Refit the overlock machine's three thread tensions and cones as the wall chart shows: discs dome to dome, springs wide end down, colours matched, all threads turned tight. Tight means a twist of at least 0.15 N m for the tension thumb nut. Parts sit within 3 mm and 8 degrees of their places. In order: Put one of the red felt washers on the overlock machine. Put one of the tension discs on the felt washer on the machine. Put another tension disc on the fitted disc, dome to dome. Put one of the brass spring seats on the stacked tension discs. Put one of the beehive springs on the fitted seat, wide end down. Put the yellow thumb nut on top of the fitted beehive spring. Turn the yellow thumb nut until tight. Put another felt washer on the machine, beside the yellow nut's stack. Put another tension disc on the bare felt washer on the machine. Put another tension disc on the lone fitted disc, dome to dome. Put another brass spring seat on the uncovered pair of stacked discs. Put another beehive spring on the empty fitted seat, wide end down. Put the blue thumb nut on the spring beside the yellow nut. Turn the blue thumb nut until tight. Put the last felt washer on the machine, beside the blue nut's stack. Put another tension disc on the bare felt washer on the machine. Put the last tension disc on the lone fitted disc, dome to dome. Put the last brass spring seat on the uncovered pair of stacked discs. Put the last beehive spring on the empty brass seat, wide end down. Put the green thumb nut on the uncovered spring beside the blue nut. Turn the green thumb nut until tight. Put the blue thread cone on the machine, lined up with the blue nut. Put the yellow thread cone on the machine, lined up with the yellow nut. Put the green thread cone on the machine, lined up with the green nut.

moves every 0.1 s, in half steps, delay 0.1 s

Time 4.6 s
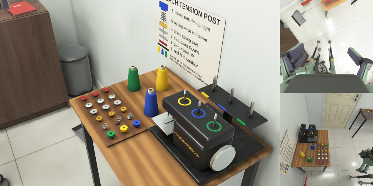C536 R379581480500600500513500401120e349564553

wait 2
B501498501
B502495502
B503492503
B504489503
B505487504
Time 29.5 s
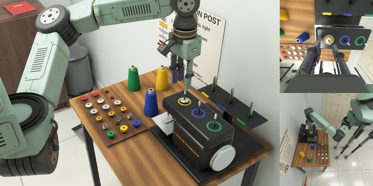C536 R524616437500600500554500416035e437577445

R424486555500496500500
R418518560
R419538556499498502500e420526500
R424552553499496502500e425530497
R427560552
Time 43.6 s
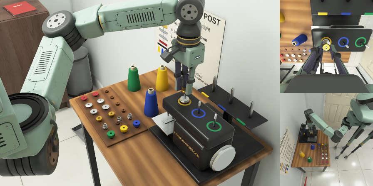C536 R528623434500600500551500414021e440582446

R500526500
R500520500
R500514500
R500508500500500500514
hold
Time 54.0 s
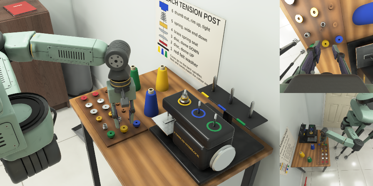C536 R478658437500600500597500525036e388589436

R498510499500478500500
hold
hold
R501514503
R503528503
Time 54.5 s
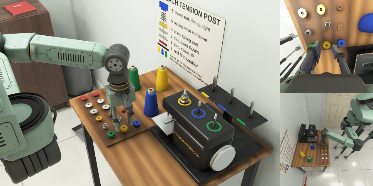C536 R478661437500600500593500538036e388589435

R502528501
R500520500
R500512500
R500508500500500500482
hold
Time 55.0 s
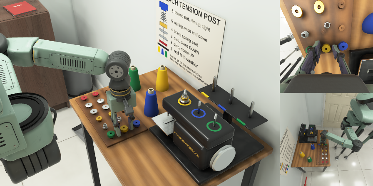C536 R478666437500600500593500538036e389591437

R500500500500502500500
hold
hold
R500492500
R500482500500500500494
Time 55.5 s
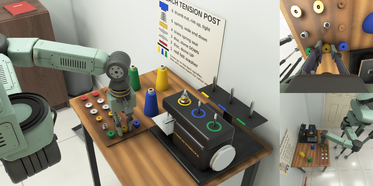C536 R478667437500600500593500537024e389592437

R502468501
R504456499500496500500
R513444500500484500500
R521438498500472500500
R530438497500466500500
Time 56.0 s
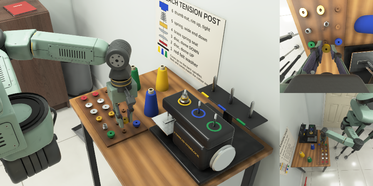C536 R479657437500600500591499541023e389587436

R537442497498464499500
R543444497498464499500e541486515
R547446496500464500500e548492520
R549450497500464500500e550494520
R551452497500464500500e554498521
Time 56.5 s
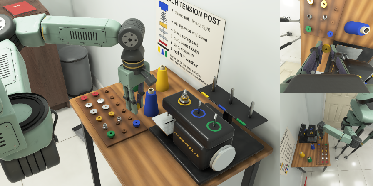C536 R491640436500600500570500571023e399580438

R554454496500464500500e556490516
R554456496500464500500e558476508
R554458496500466500500e559490513
R558458497500464500500e561494513
R560462496500464500500e561482505
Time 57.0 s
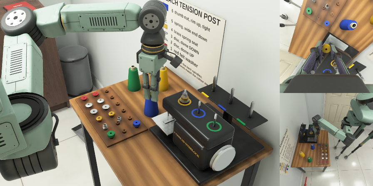C536 R504629435500600500546500589023e414577442

R560464496503464499500e559474498
R560466496501464498500e564494504
R562472497501464498500e566500504
R560484496500466500500e561492499
R552492496500466500500e551484493
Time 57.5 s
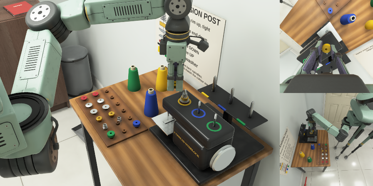C536 R522619435500600500511500599023e432574443

R535504496501464498500e529492495
R515512499501466498500e510506501
R502510501500480500500e503512505
R500504500500494500500
hold
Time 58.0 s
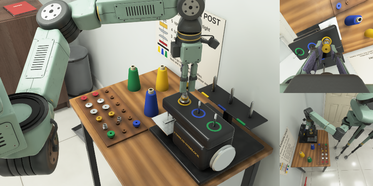C536 R528620434500600500485500599023e439573443

hold
R499500502500492500500
R499500502500482500500
R499500504500478500500
R499502502500478500500e501510504
R499506502500476500500e503526511
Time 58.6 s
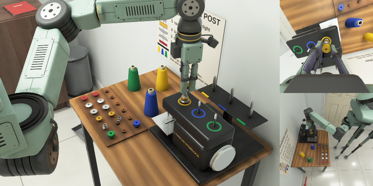C536 R528620434500600500474500597023e439572443

R500510500500476500500
R500512500500478500500
R500514500500478500500
R500512500500478500500
R499508502500480500500
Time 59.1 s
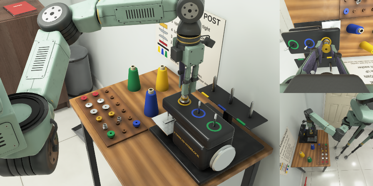C536 R528622434500600500456500590023e439575444

R500502500502486501500
hold
hold
R499502502500544500500
R499502502500590500500
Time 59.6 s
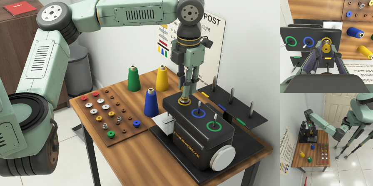C536 R528623434500600500446500584023e439575444

R500502500500610500500
R500502500500612500500
R500502500502610501500
R500502500500610500500e507516504
R500502500500610500500e502504501
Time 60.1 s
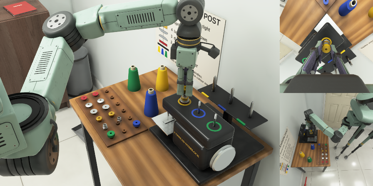C536 R528623434500600500535500594023e441583447

R500502500500610500500
R501502498500610500500e500498500
R501502498502612501500
R499502497502608501500e502502501
R499502497500610500500e496496499
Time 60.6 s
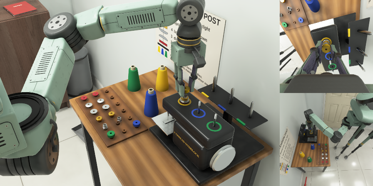C536 R528623434500600500598500520023e441584447

R499502497500608500500
R499502497499610502500e500502500
R499502497499612502500e498496499
R497502497500612500500
R496502499500610500500
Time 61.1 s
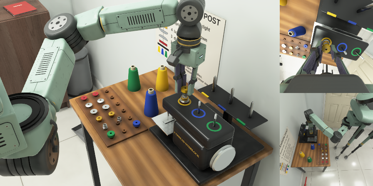C536 R528623434500600500575500434023e441584447

R496502499499604502510
R496500499499570502508
R499500497500526500500
R501500498500464500500
R501500498500414500500
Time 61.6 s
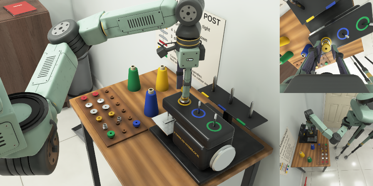C536 R528624434500600500504500400032e442589448

R502500501500392500500
R502500501500388500500e491462489
R502500501500386500500
R500498500500388500500
R500498500498388499500
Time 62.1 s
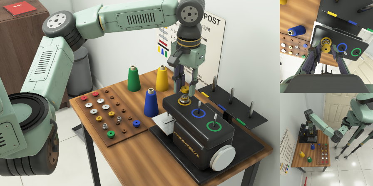C536 R528624434500600500583500444032e440581446

R501500503500388500500
R501500503500388500500e497488495
R500500500500388500500
R500500500501388498500e498500499
R499500502500390500500e497502501
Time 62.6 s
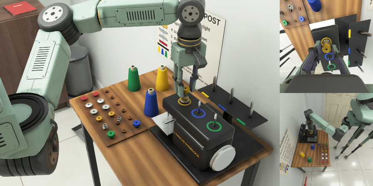C536 R528624434500600500594500534032e439575444

R499502502498386499500e499508504
R499500502500386500500e499502502
R500500500500390500500e499494497
R500500500500390500500e498498499
R497500501500388500500e498500499
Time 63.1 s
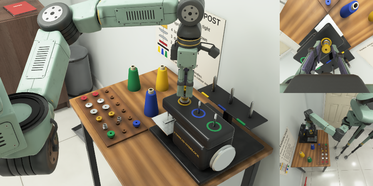C536 R528624434500600500509500600032e439575444

R497500501500388500500e499506502
R500498500500388500500e500500500
R500500500500388500500e501504503
R498500499500388500500
R498500499500390500500e500500500
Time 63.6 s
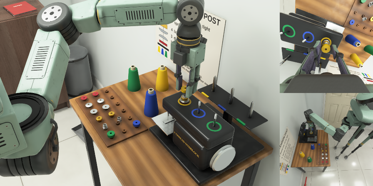C536 R528624435500600500418500557032e439575444

R498500499500390500500e500502500
R501502498500388500500e501510504
R501500498500386500500e500498500
R501500498500386500500e497488495
R500500500500386500500e499494497
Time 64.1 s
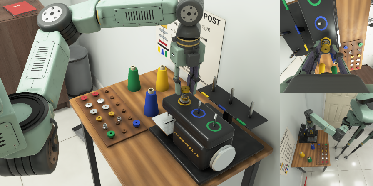C536 R528624434500600500408500460032e438575444

R498500499500396500486
R500500500498430499500
R500500500500468500500
hold
hold
